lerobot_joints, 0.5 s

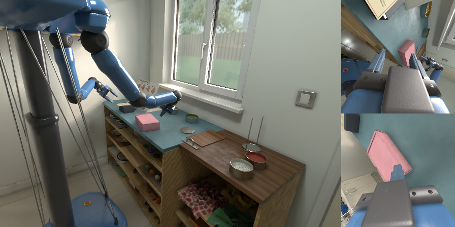R joints 1 31 61 38 -91 -32, 619 -86 941, 1 62 -79, 54 -67 -51, 0. L joints 44 5 100 51 -98 3, 484 369 986, 56 -52 -64, 33 -56 76, 68. Torso joints 772. Base. Camera -300 -1031 1416, 69 64 -33, 69 -72 5
{"right_j1.pos": 0.9, "right_j2.pos": 30.7, "right_j3.pos": 61.2, "right_j4.pos": 38.2, "right_j5.pos": -91.2, "right_j6.pos": -32.3, "right_grip.pos": 0, "left_j1.pos": 44.1, "left_j2.pos": 5.5, "left_j3.pos": 100.2, "left_j4.pos": 50.9, "left_j5.pos": -97.7, "left_j6.pos": 3.3, "left_grip.pos": 73, "t1.pos": 772.1, "forward.pos": 0.0, "left.pos": 0.0, "turn_left.pos": 0.0}

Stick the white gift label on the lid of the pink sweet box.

{"right_j1.pos": 0.9, "right_j2.pos": 30.7, "right_j3.pos": 61.2, "right_j4.pos": 38.2, "right_j5.pos": -91.2, "right_j6.pos": -32.3, "right_grip.pos": 0, "left_j1.pos": 50.4, "left_j2.pos": 8.3, "left_j3.pos": 95.8, "left_j4.pos": 54.6, "left_j5.pos": -93.1, "left_j6.pos": 18.0, "left_grip.pos": 73, "t1.pos": 772.1, "forward.pos": 0.0, "left.pos": 0.0, "turn_left.pos": 0.0}
